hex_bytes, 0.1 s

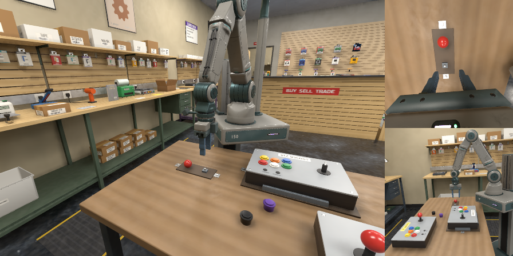R 46 293 625, 0 100 -1, 43 1 90, 50. Base. Camera 391, -1 31 95, 100 2 0

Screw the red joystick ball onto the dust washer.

8E27FC8408028047198B4800800800
